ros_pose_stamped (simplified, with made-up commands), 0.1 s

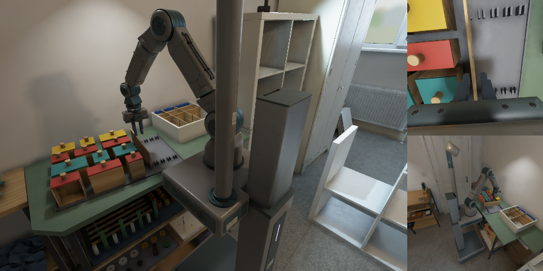R 521 129 146, 1 0 -100, -16 -99 0, 20. Base. Camera -382 501 617, 65 -59 -48, -68 -74 -2
pose: {position: {x: 0.5205, y: 0.1289, z: 0.1464}, orientation: {x: 0.997, y: -0.080, z: 0.004, w: 0.002}}
gripper: {position: 0.0196}
base: {forward: 0.0000, left: 0.0000, turn_left: 0.000}

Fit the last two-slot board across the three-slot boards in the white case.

pose: {position: {x: 0.5184, y: 0.1351, z: 0.1379}, orientation: {x: 0.997, y: -0.079, z: 0.003, w: 0.001}}
